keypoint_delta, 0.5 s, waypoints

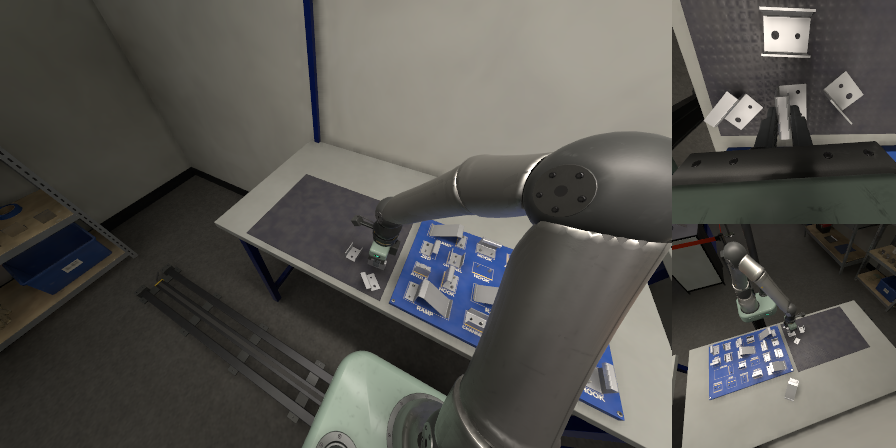R 133 622 368, 0 100 0, 42 0 91, 15. Base. Camera 660, 0 77 64, 100 0 0

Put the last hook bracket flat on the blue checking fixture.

R546438495504501508498500494 B500500500
